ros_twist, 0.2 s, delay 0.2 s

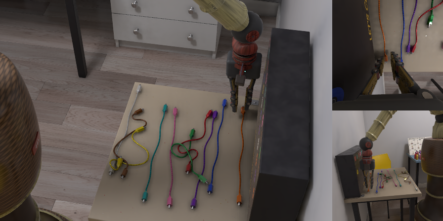R 741 251 807, 5 0 -100, -99 12 -5, 20. Camera 604 -798 1878, -5 68 -73, 100 7 -1

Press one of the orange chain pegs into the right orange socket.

twist: {linear: {x: 0.000, y: 0.000, z: 0.000}, angular: {x: 0.00, y: 0.00, z: 0.00}}
gripper: {position: 0.020}
